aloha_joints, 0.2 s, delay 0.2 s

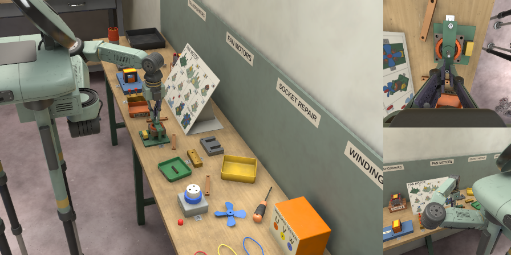R joints -92 108 69 133 62 92 -140, 523 103 93, 0 0 -100, -100 -8 0, 7. Torso joints 618. Base. Camera 186 -1276 1037, 28 77 -58, 95 -32 3
[-1.599, 1.893, 1.204, 2.329, 1.089, 1.599, -2.451, 0.06, 0.618, 0.000, 0.000, 0.000]

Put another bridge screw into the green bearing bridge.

[-1.566, 1.772, 1.158, 2.341, 1.136, 1.713, -1.600, 0.00, 0.619, 0.000, 0.000, 0.000]
